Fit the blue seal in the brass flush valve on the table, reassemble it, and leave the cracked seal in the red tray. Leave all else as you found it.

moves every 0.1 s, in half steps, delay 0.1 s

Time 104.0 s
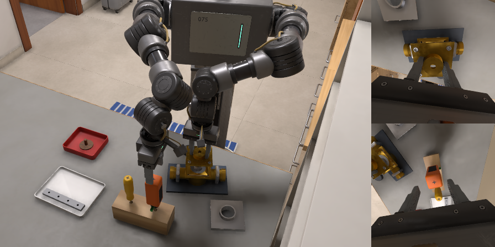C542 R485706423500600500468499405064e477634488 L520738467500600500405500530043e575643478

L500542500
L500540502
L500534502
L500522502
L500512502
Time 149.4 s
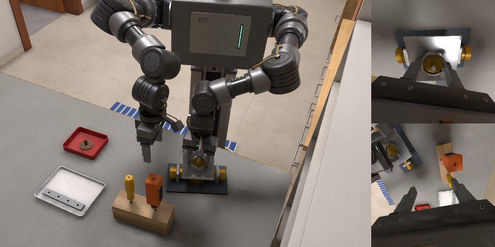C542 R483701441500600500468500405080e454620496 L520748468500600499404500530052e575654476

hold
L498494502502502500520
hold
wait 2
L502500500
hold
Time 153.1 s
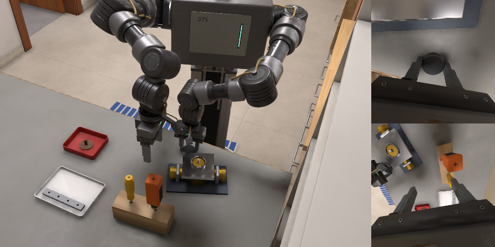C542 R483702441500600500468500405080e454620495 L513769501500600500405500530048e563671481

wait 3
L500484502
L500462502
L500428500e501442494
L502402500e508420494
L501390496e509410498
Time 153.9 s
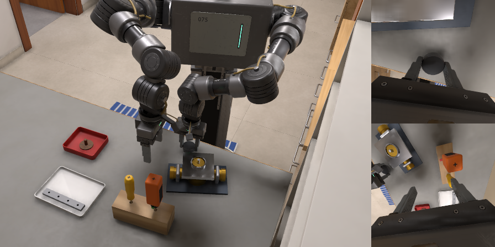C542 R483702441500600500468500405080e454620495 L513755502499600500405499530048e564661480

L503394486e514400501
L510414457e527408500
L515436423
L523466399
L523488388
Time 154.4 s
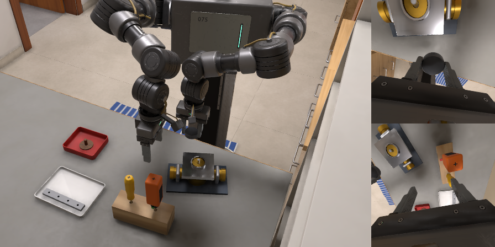C542 R483701441500600500468500405080e454620496 L515736491500600500405500531048e571642479

L523500390
L520504404498498498500
L514512438
L507518471498500500500
L502516490
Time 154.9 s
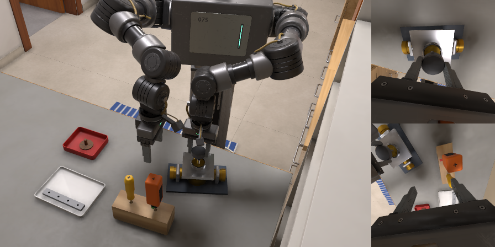C542 R483702441500600500468500405080e454620496 L520738468501600500405501530048e575644478

hold
hold
hold
L498508500
L498516498
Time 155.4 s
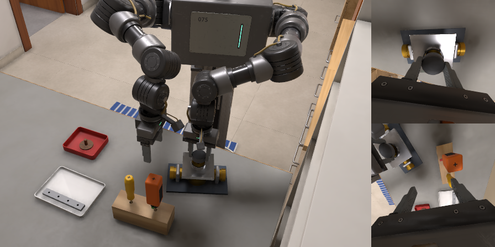C542 R483701441500600500468500405080e454620495 L520739468500600500405500530048e575645477

L500520498
L500518500
hold
hold
hold
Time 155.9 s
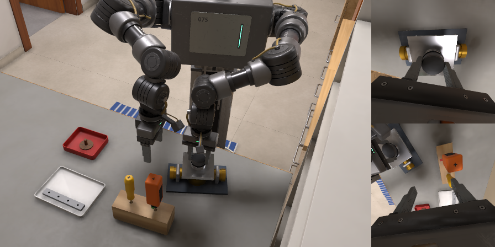C542 R483702441500600500468500405080e454620495 L520743467500600500405500530048e574647477

hold
L500510500
L500518500
L500526500
L500530500
L500532500
hold
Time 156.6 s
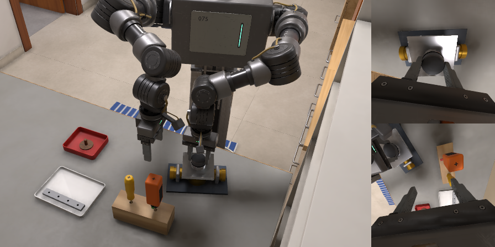C542 R483701442500600500468500405080e454620495 L520743467500600499404500529049e574648477

hold
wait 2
L500520500
L500508500
L500498500
L502490502
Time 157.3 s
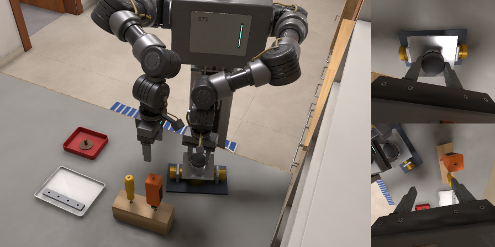C542 R483702441500600500468500405080e454620496 L520743467500600499405500530048e574648477

L502488502
hold
hold
L500492500500500500520
hold
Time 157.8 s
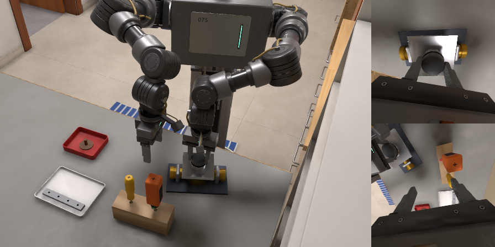C542 R483701441500600500468500405080e454620496 L520743467500600499405500530048e575647477

hold
hold
hold
hold
L500496502
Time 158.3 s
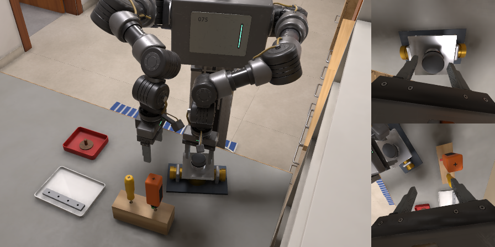C542 R483702441500600500468500405080e454620495 L520742467500600499405500530068e575647477

L500482502
L503462505
L508444510
L520430521e523444505
L532426538e540438505
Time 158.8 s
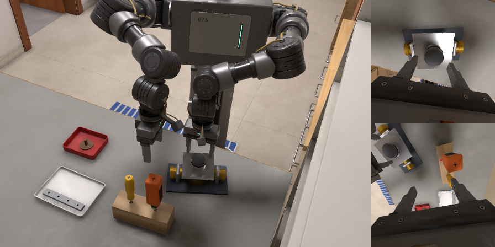C542 R483702441500600500468500405080e454620495 L522729470500600499405500530068e578639478

L540428548502500500512
L542430551
L536442541e536438514
L524460528e521444517
L514478518
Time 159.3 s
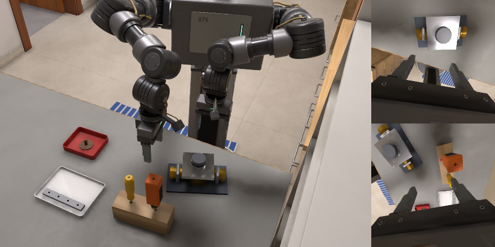C542 R483701441500600500468500405080e454620495 L531715480500600500405500530080e588624480

hold
L502498500
hold
hold
hold
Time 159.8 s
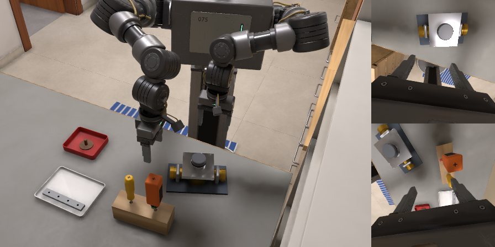C542 R483702441500600500468500405080e454620495 L531714481500600500405500530080e589623481

hold
hold
hold
hold
hold
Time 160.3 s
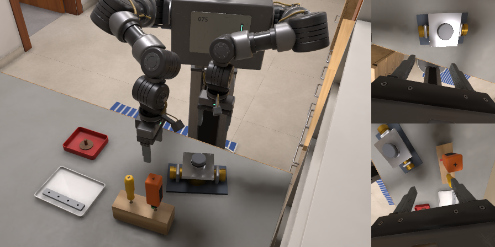C542 R483702441500600500468500405080e454620495 L531714481500600500405500530080e589623481

hold
hold
hold
hold
hold
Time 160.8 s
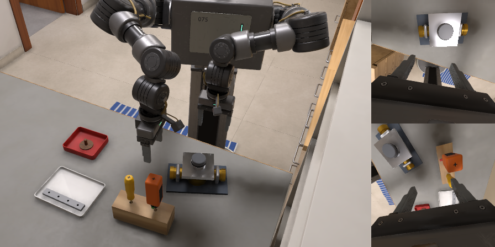C542 R483701441500600500468500405080e454620495 L531714481500600500405500530080e589623481

done
